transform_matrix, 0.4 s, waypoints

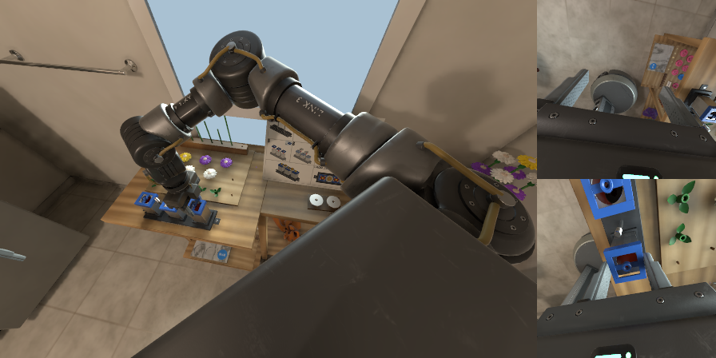R 483 9 115, 0 0 -100, 72 -70 0, 50. L 481 440 202, 0 0 -100, 68 -74 0, 110. Base. Head -34 54. Camera 111 -41 648, 49 -33 -81, -56 -83 0
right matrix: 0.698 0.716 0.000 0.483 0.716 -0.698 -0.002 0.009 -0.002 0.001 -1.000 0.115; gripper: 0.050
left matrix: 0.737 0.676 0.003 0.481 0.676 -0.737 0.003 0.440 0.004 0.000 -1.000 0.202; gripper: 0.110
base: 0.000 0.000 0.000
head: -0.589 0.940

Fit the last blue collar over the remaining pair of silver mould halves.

right matrix: 0.698 0.716 0.000 0.484 0.716 -0.698 -0.002 0.009 -0.002 0.002 -1.000 0.112; gripper: 0.041
